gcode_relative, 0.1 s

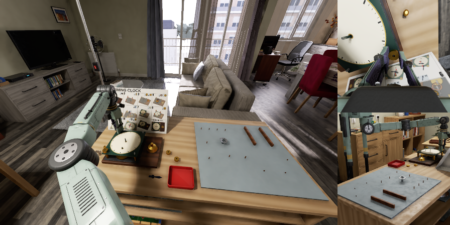R 872 200 95, 0 -1 -100, 60 80 -1, 24. Base. Camera 243 -15 607, 82 -13 -56, -16 -99 0

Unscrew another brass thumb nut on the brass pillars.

G91 G1 X0.0 Y0.2 Z-0.4 A0.0 B0.0 C0.8 S39.4
